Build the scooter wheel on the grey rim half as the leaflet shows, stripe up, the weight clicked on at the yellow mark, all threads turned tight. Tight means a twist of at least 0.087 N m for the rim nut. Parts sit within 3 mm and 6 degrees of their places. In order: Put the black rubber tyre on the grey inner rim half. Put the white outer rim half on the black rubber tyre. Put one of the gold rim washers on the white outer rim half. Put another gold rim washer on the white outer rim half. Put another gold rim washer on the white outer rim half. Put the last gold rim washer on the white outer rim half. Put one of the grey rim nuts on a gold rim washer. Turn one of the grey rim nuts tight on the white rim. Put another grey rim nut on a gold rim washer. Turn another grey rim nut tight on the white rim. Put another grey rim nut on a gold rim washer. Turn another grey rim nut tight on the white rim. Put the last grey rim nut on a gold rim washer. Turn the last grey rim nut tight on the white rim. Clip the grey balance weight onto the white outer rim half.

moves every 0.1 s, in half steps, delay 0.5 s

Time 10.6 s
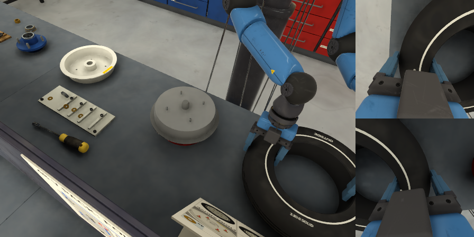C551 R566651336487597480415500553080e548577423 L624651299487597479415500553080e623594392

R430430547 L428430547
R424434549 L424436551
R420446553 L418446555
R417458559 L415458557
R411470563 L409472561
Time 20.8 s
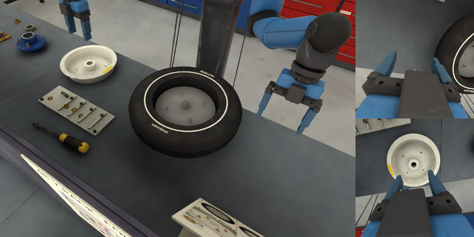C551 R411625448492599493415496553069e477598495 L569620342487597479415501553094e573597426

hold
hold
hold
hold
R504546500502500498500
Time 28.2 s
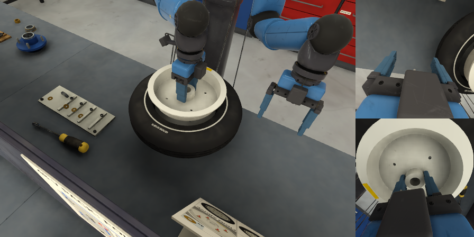C551 R511627373500600500447500415048e492583449 L570620341487597479415500553094e573597426

hold
hold
hold
hold
R500498502
R498500502
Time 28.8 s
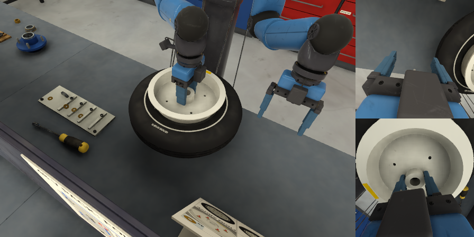C551 R511629373500600500447500416048e492583450 L570620341487597479415500553094e573597426

R498502500
R500506500
R500508502
R500508502
R500508500
R500508500
R500506502
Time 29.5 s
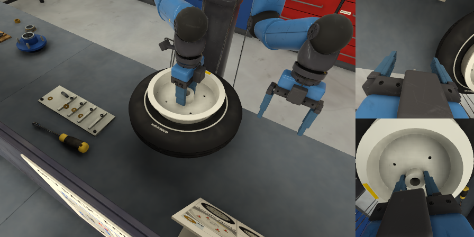C551 R510630373500600500446500416048e492583450 L570620341487597479415500553094e573597426

R500506502
R500508502
R500510502502500502500
R500508502
R500508502
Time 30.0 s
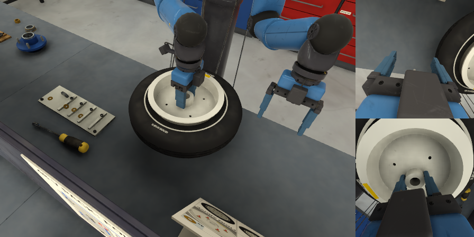C551 R510633373500600500446500416048e492584450 L570620341487597479415500553094e573597426

R500508502
R500508502
R500506502
R498504502
R498506502
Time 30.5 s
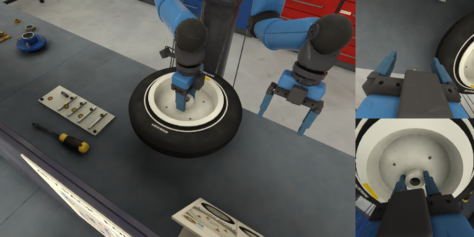C551 R511636372500600500447500415048e492584450 L570620341487597479415500553094e573597426

hold
hold
R500498500
hold
hold
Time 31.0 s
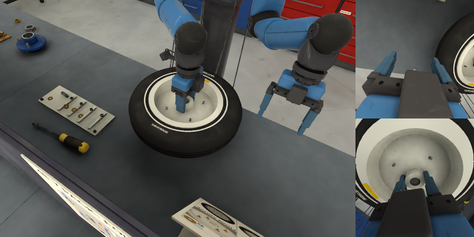C551 R511638373500600500447500416048e492583450 L570620342487597479415500553094e573597426

hold
R500496500
hold
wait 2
R500500502500500500514
hold
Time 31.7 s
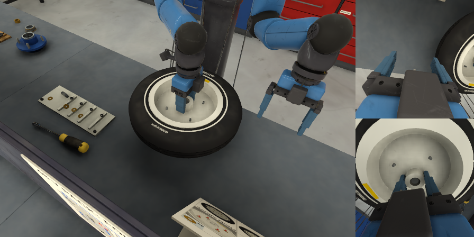C551 R511638372500600500447500416048e492584450 L570620341487597479415500553094e573597426

hold
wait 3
R500496500
R500486502
R498474502
R496454502500504500500
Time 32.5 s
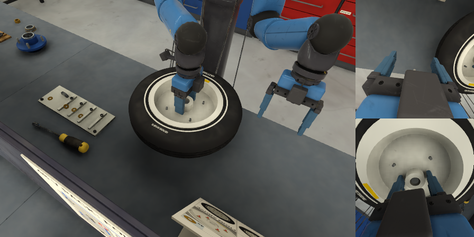C551 R511638372500600500447500416062e492583450 L570620341487597479415500553094e573597426

R488442502500510500497
R468458504500526500500
R444482509500544500500
R418494515500568500500
R398498517500584500493
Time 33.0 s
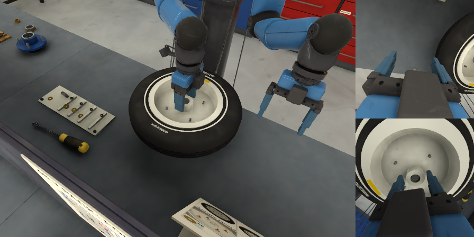C551 R510632373500600500446500416062e492583450 L570620341487597479415500553094e573597426

R388500519502592500500
R384500517500594500497
R386500519500594500500
R386500519500596500496
R386500519502596502500
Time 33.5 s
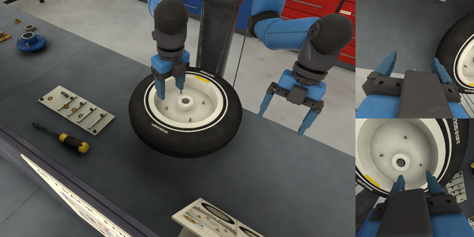C551 R496626375500600500416500446052e487585452 L570620341487597479415500553094e573597426

R386502517502596502496
R384506517500596502500
R384516517500594502496
R386538519500594500500
R386560519500596500496
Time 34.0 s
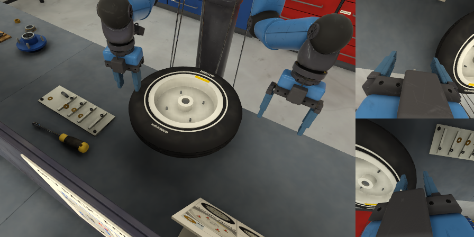C551 R464626380501600500405501532045e476588457 L570620341487597479415500553094e573597426

R386576517500596502500
R388582517500592502496
R394582517500586502500
R408574515500576502500
R436554509498554502500
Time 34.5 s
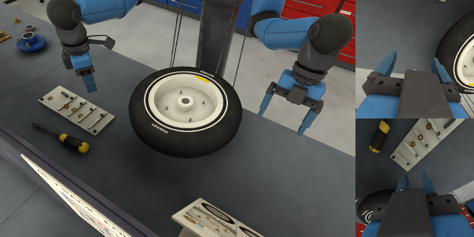C551 R433632385501600500468500595033e464587457 L570620341487597479415500553094e573597426

R464532504498532502500
R484514502500514502500
hold
hold
hold
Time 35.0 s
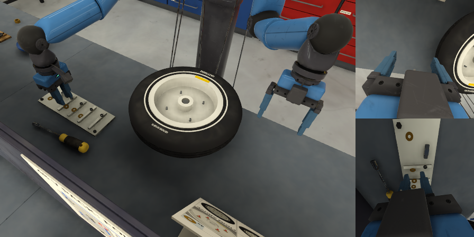C551 R403654390501600501548499588029e449580453 L570620341487597479415500553094e573597426

hold
hold
R502500498
hold
R502500498
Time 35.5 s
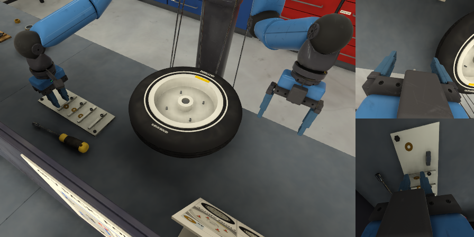C551 R401656390500600501554499584029e447578452 L570620341487597479415500553094e573597426

hold
R500500500
hold
R506496498
R516488496
R522492492498500502500
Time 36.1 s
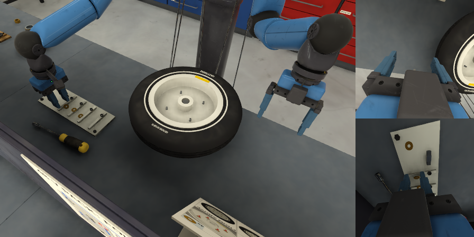C551 R402656390500600501554499584029e447578452 L570620341487597479415500553094e573597426

R522504492
R516508494
hold
hold
hold
R500504502
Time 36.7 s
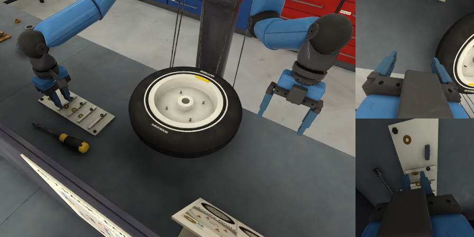C551 R405655388500600500553501584029e449580453 L570620341487597479415500553094e573597426

R502508500
R502514500
R500516500
R500514500502500498500
R498510498
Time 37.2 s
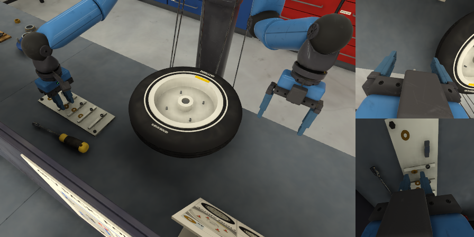C551 R406657388500600500554500584029e450580453 L570620341487597479415500553094e573597426

hold
hold
R502498502498500500471
hold
R500500500
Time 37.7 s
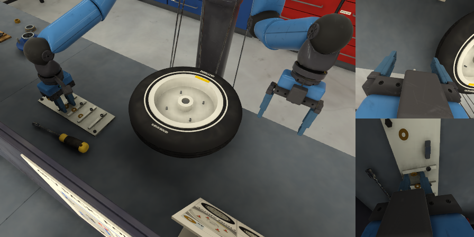C551 R407660388500600501554499584029e449579451 L570620341487597479415500553094e573597426

hold
hold
hold
R500484502
R502462500
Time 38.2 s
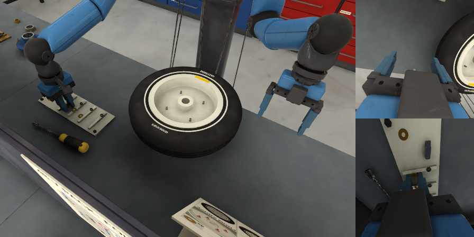C551 R407661388501600500554500584017e449579451 L570620342487597479415500553094e573597426

R514436496500496500500
R534414492502494500500
R564404485502488500500
R590404477502484500500
R610412471502480500500
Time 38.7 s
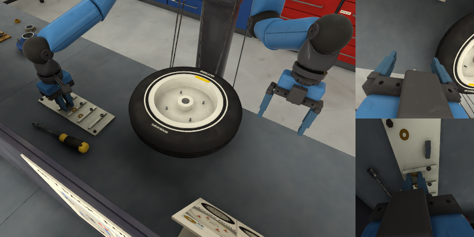C551 R407657388500600500554500584017e450580453 L570620341487597479415500553094e573597426

R620428469502478498500
R624454467500478498500
R624480467500478498500
R624496467500478498500
R624500467500478500500
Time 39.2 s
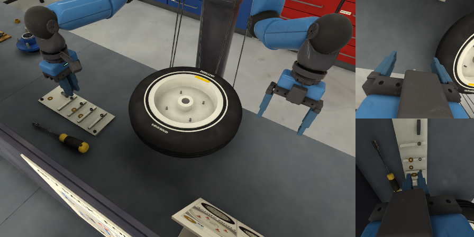C551 R425632383499600500543500590017e460584454 L570620342487597479415500553094e573597426

R624500469500478500500
R622500469500478498500
R622500467500476498500
R622500467500478500500
R620498469500478500500
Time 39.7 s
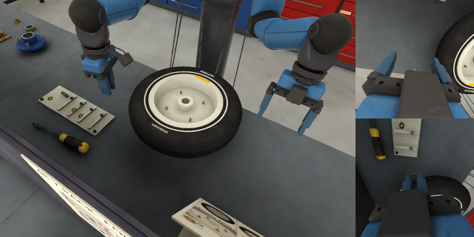C551 R459626374499600500523500597017e473584451 L570620341487597479415500553094e573597426

R620500469500478498500
R612502471498480498500
R600506473498482500500
R572516481500486500500
R544520490500492498500
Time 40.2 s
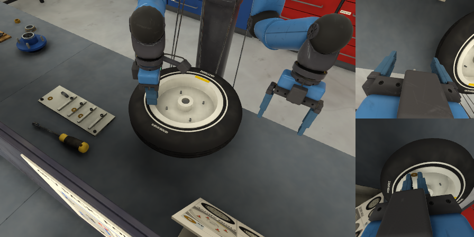C551 R489626366499600501504499600017e483581445 L570620341487597479415500553094e573597426

R518514496
R504504498
hold
hold
R500504500
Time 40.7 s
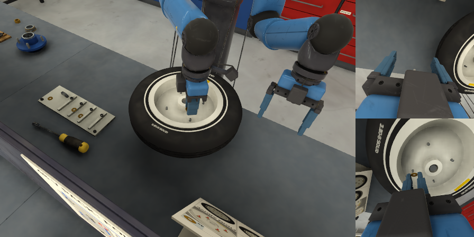C551 R515629359499600501487499599017e496572436 L570620341487597479415500553094e573597426

R500510500
R498516498
R498520498
R498520498
R500518500
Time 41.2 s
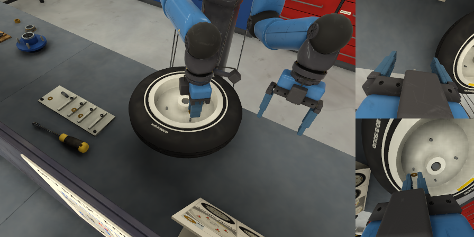C551 R516631358500600501487499599017e497571436 L570620342487597479415500553094e573597426

R500514500
R500512502
R500510502
R500508500
hold
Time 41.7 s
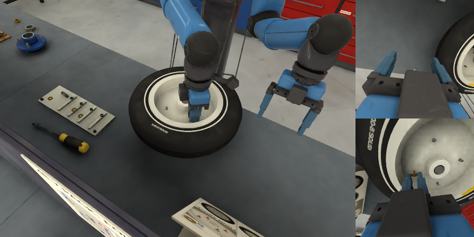C551 R516635358500600501487499599017e497571435 L570620341487597479415500553094e573597426

hold
hold
R500502500500498500510
hold
R500502500500500500500
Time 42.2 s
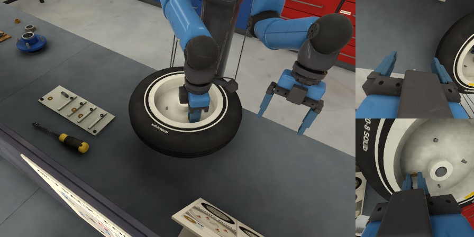C551 R516637358500600501487499599017e497571435 L570620342487597479415500553094e573597426

hold
hold
hold
R500492500
R498478502
R490462504500492500500
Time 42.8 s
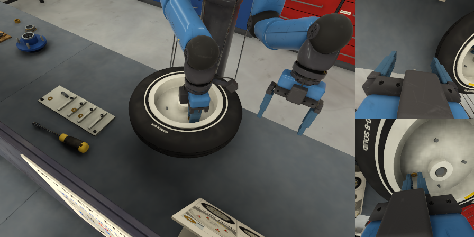C551 R516638358500600501486499599021e497571435 L570620342487597479415500553094e573597426

R474446506500480500500
R448450510500464500500
R420472517500444500500
R400492523500430500500
R388498525500422500500
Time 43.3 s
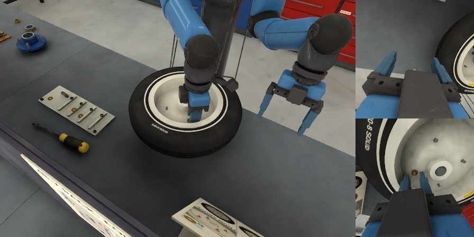C551 R516636358500600501486499599027e496571435 L570620341487597479415500553094e573597426

R386500525500418502500
R386500525502416502500
R386500525502416502500
R386500525500416500500
R386504525500416500500
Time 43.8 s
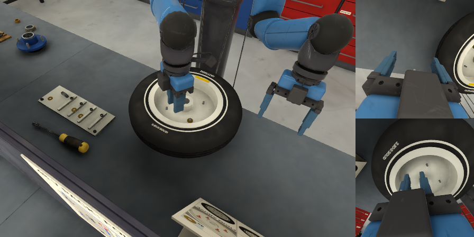C551 R500626362500600500448500585027e489577440 L570620341487597479415500553094e573597426

R386514525500418502500
R386532523500418502500
R386554525500416502500
R388568525500416502500
R390578523500420502500
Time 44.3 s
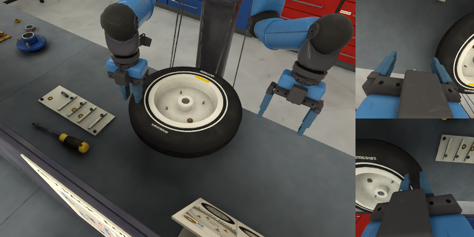C551 R465626369500600500401500515027e473583448 L570620341487597479415500553094e573597426

R402580521500430502500
R424576517500444502500
R452562510500462500500
R476542504500480500500
R494522500
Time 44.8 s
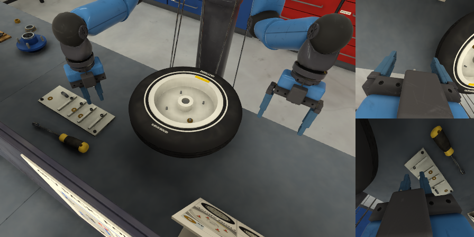C551 R437637375500600500415500447027e464583451 L570620341487597479415500553094e573597426

R500506500
R502500500498500502500
hold
R500500500
R498502500
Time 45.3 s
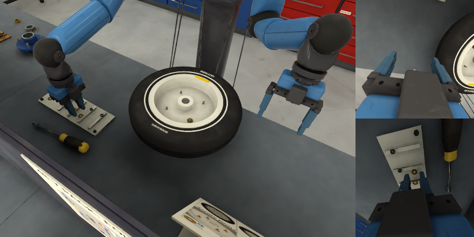C551 R419656379501600500447501415027e455579448 L570620341487597479415500553094e573597426

R500506500
R500512500
R500518502
R500518504
R502514502
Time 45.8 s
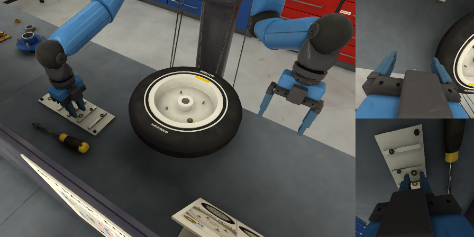C551 R419657379500600500447500415027e455579448 L570620342487597479415500553094e573597426

R500508500500502500500
hold
hold
hold
R500502502500500500473
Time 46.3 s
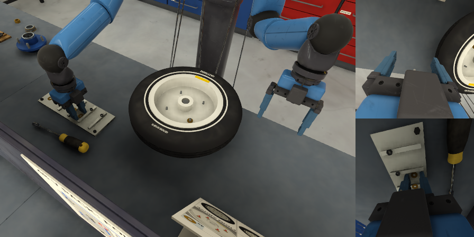C551 R419661380500600500447500415027e454578447 L570620341487597479415500553094e573597426

hold
hold
hold
hold
hold
hold
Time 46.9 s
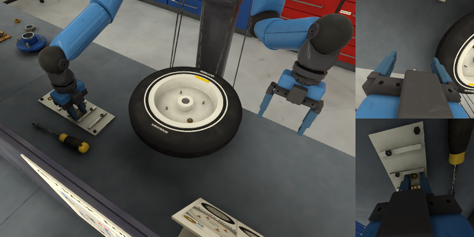C551 R419661380500600500446500416027e454578447 L570620341487597479415500553094e573597426

hold
R500488500
R502470500
R512442500
R526420502
R554410506500502500500
R580408509502504500500
R602412511502506498500
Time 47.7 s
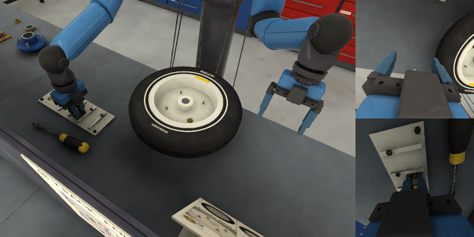C551 R419659380500600500446500416017e455579448 L570620341487597479415500553094e573597426

R614420511502508498500
R618444511502508498500
R620468511502506498500
R620486513500506498500
R620496511500506500500
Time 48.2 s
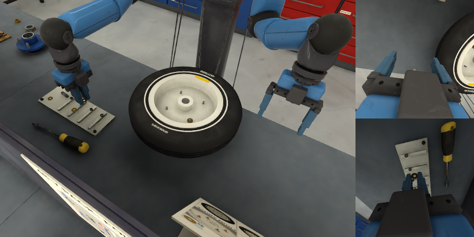C551 R430640381499600499445499416017e462585454 L570620342487597479415500553094e573597426

R620500511500506498500
R620500513500506498500
R618500513500508498500
R616500511500508498500
R602504509502506498500
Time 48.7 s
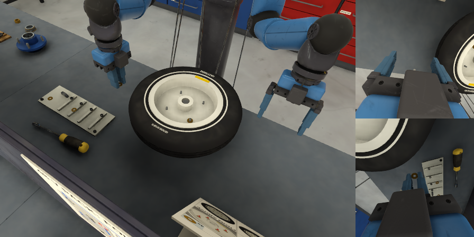C551 R461626384500600500440499420017e474589460 L570620341487597479415500553094e573597426

R580510507
R552516506500502500500
R528520502
R510514502
hold
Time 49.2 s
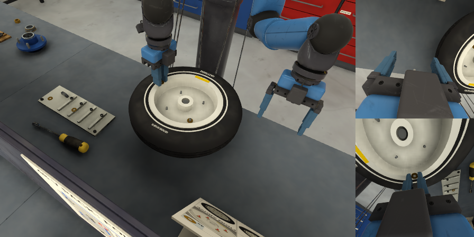C551 R497626387500600500434499425017e486591463 L570620341487597479415500553094e573597426

hold
hold
R500504498
R500512498
R500518498
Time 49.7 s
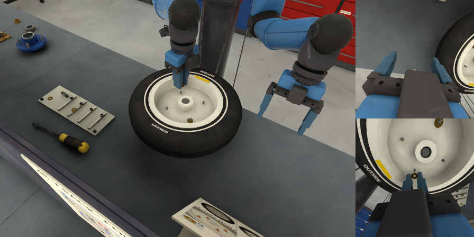C551 R507630388500600500433500426017e489591464 L570620341487597479415500553094e573597426

R500524500
R500524500
R502522500
R500518500
R500514500
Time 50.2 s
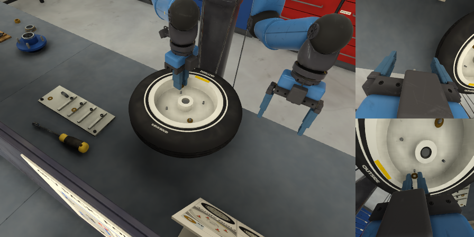C551 R506632388500600500433500426017e489591464 L570620341487597479415500553094e573597426

R500510500
R500506500
hold
hold
R500502500500500500510
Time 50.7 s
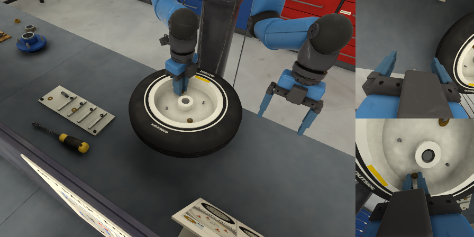C551 R507638387500600500433500426017e488591464 L570620341487597479415500553094e573597426

hold
hold
hold
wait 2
R500492502
R500478502
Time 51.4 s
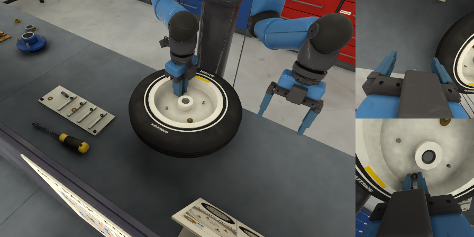C551 R507639387500600500433500426025e488591464 L570620342487597479415500553094e573597426

R496458500500502500500
R490440500500506500500
R470446500500514500500
R442470499500524500500
R412488497500536500500
R390498497500546500500
